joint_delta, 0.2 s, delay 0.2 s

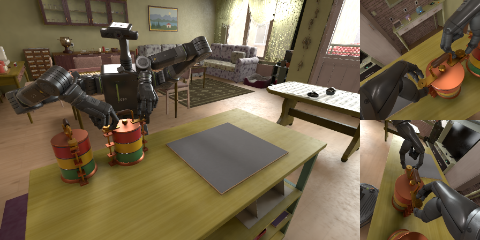R joints 103 41 -69 85 117 -85 -24, 509 -130 182, -20 5 -98, 23 97 0, 26, tips 15 27 124, 25 68 125, 6 68 124, -10 41 57, -22 41 51. L joints 142 26 -106 121 84 -73 111, 448 18 182, 4 -21 -98, -99 -17 0, 25, tips 21 -27 124, 25 -68 125, 5 -65 124, -10 -41 57, -22 -41 52. Torso joints 169. Base. Camera 1186 -70 508, -85 30 -43, 33 94 1

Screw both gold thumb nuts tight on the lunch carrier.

R500500500500500500500508t500495500i499502500m500504501r500499508l500499506 L500500500499501500500509t494505500i499498500m501494502r500501507l501503505 B500500500
